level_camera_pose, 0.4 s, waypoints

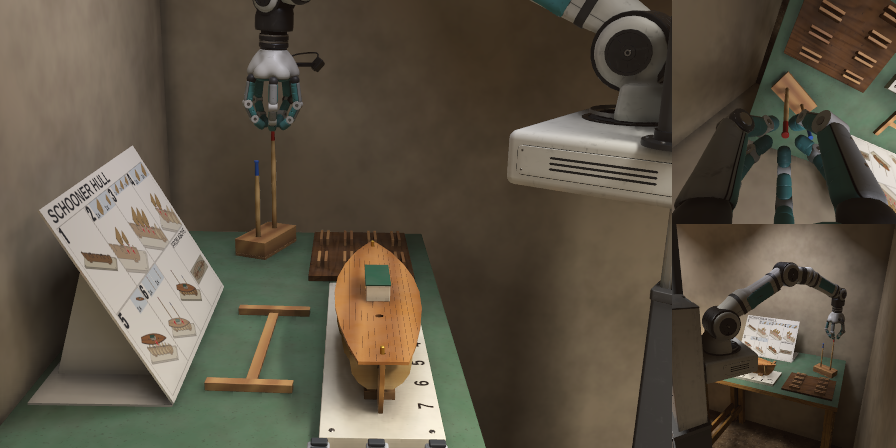R -130 253 1593, -4 100 2, -51 0 -86, 30, tips 0 -23 147, 22 -7 147, 13 18 147, -13 19 146, -22 -7 147. Base. Camera 517, 0 28 96, 100 -1 0
R467563648496600502449500414030t500500500i500500500m500500500r500500500l500500500 B500500500

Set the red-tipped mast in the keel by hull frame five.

R468584648496600502449500414030i500501499m500501500l500500499
